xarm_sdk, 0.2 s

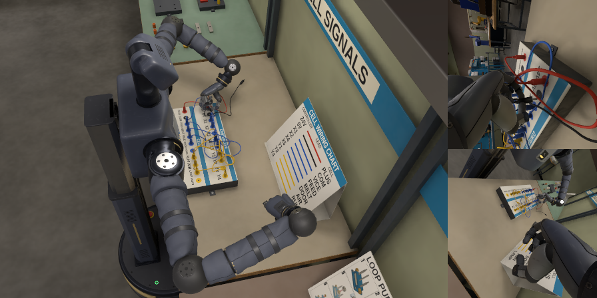R 387 -391 291, 24 12 -96, -40 92 1, 13, tips 18 27 107, 18 67 107, 7 43 74, -10 40 66, -22 39 60. L 292 293 84, -11 -64 -76, 99 -17 0, 1, tips 15 -35 106, 20 -55 108, 7 -45 62, -10 -43 56, -22 -42 51. Base. Camera 96 -918 1385, 13 60 -79, 98 -20 1
right.set_servo_cartesian([386.8, -390.7, 290.9, 179.2, 15.6, -156.9])
right.set_gripper_position(118)
right.move_thumb(17.7, 27.1, 106.6)
right.move_index(17.6, 67.2, 107.2)
right.move_middle(6.6, 43.5, 74.1)
right.move_ring(-10.2, 40.2, 66.2)
right.move_little(-21.7, 38.9, 59.6)
left.set_servo_cartesian([291.9, 292.6, 83.6, 179.8, 40.7, 80.2])
left.set_gripper_position(5)
left.move_thumb(15.5, -34.6, 106.2)
left.move_index(20.1, -55.4, 107.5)
left.move_middle(6.6, -45.0, 62.3)
left.move_ring(-10.0, -42.7, 55.5)
left.move_little(-21.8, -41.9, 50.8)
base.move(0.0, 0.0, 0.0)

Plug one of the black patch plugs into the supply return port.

right.set_servo_cartesian([386.9, -390.9, 290.8, 179.2, 15.6, -156.9])
right.move_thumb(17.7, 27.2, 106.6)
right.move_index(17.4, 67.8, 107.2)
right.move_middle(6.6, 43.5, 74.2)
right.move_ring(-10.2, 40.2, 66.3)
right.move_little(-21.5, 38.9, 59.7)
left.set_servo_cartesian([286.4, 291.8, 80.8, 180.0, 39.2, 80.3])
left.set_gripper_position(0)
left.move_thumb(16.5, -41.5, 102.3)
left.move_index(20.1, -47.7, 102.8)
left.move_middle(6.6, -45.0, 62.2)
left.move_ring(-10.1, -42.5, 55.7)
left.move_little(-21.0, -41.1, 51.2)
